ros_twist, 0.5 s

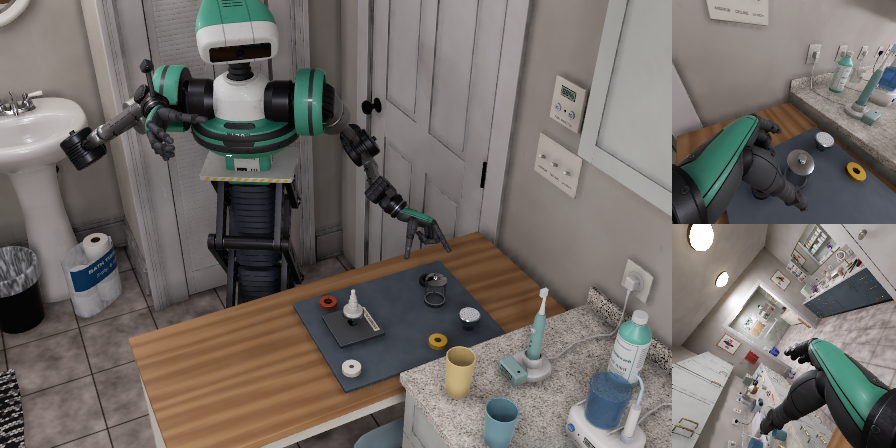R 526 -22 625, 43 90 0, 90 -43 -3, 96, tips 15 -12 123, 21 106 124, 4 106 125, -13 107 122, -28 104 102. L 312 547 155, 65 20 -73, 21 -97 -8, 72, tips 15 12 123, 16 -106 124, 6 -44 74, -10 -40 66, -21 -39 59. Base. Camera 1957 417 1390, -82 -6 -57, -7 100 -1

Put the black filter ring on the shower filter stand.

right_twist: {linear: {x: 0.000, y: 0.000, z: 0.000}, angular: {x: 0.00, y: 0.00, z: 0.00}}
right_gripper: {position: 0.096}
right_thumb: {thumb_x: 0.000, thumb_y: 0.000, thumb_z: 0.000}
right_index: {index_x: 0.000, index_y: 0.000, index_z: 0.000}
right_middle: {middle_x: 0.000, middle_y: 0.000, middle_z: 0.000}
right_ring: {ring_x: 0.000, ring_y: 0.000, ring_z: 0.000}
right_little: {little_x: 0.000, little_y: 0.000, little_z: 0.000}
left_twist: {linear: {x: -0.116, y: 0.017, z: -0.087}, angular: {x: -0.17, y: 0.09, z: 0.32}}
left_gripper: {position: 0.072}
left_thumb: {thumb_x: 0.000, thumb_y: 0.000, thumb_z: 0.000}
left_index: {index_x: 0.000, index_y: 0.000, index_z: 0.000}
left_middle: {middle_x: 0.000, middle_y: 0.000, middle_z: 0.000}
left_ring: {ring_x: 0.000, ring_y: 0.000, ring_z: 0.000}
left_little: {little_x: 0.000, little_y: 0.000, little_z: 0.000}
cmd_vel: {linear: {x: 0.000, y: 0.000}, angular: {z: 0.000}}
